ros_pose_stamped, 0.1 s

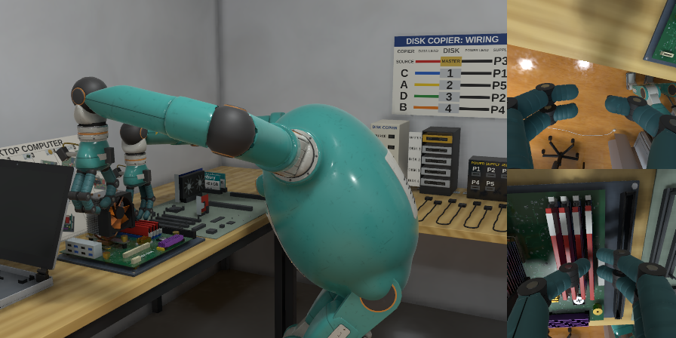R 507 66 66, -1 -1 -100, -30 -95 2, 7, tips 0 -10 143, 12 14 146, -12 13 147. L 425 486 195, 0 0 -100, -15 -99 0, 27, tips 0 23 129, 12 -21 130, -12 -22 130. Base. Camera -87 1540 500, 17 -97 -19, -98 -18 -1
right_pose: {position: {x: 0.5072, y: 0.0659, z: 0.0664}, orientation: {x: 0.988, y: -0.154, z: -0.005, w: 0.008}}
right_gripper: {position: 0.0065}
right_thumb: {thumb_x: 0.0000, thumb_y: -0.0100, thumb_z: 0.1434}
right_index: {index_x: 0.0115, index_y: 0.0138, index_z: 0.1463}
right_middle: {middle_x: -0.0115, middle_y: 0.0134, middle_z: 0.1465}
left_pose: {position: {x: 0.4254, y: 0.4858, z: 0.1948}, orientation: {x: 0.997, y: -0.078, z: 0.000, w: 0.000}}
left_gripper: {position: 0.0270}
left_thumb: {thumb_x: 0.0000, thumb_y: 0.0227, thumb_z: 0.1293}
left_index: {index_x: 0.0115, index_y: -0.0213, index_z: 0.1302}
left_middle: {middle_x: -0.0115, middle_y: -0.0216, middle_z: 0.1304}
base: {forward: 0.0000, left: 0.0000, turn_left: 0.000}

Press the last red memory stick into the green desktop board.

right_pose: {position: {x: 0.5073, y: 0.0665, z: 0.0661}, orientation: {x: 0.988, y: -0.154, z: -0.005, w: 0.007}}
right_gripper: {position: 0.0167}
right_thumb: {thumb_x: 0.0000, thumb_y: -0.0190, thumb_z: 0.1454}
right_index: {index_x: 0.0115, index_y: 0.0148, index_z: 0.1463}
right_middle: {middle_x: -0.0115, middle_y: 0.0155, middle_z: 0.1461}
left_pose: {position: {x: 0.4255, y: 0.4860, z: 0.1946}, orientation: {x: 0.997, y: -0.078, z: 0.000, w: 0.000}}
left_gripper: {position: 0.0271}
left_thumb: {thumb_x: 0.0000, thumb_y: 0.0226, thumb_z: 0.1291}
left_index: {index_x: 0.0115, index_y: -0.0209, index_z: 0.1301}
left_middle: {middle_x: -0.0115, middle_y: -0.0212, middle_z: 0.1303}
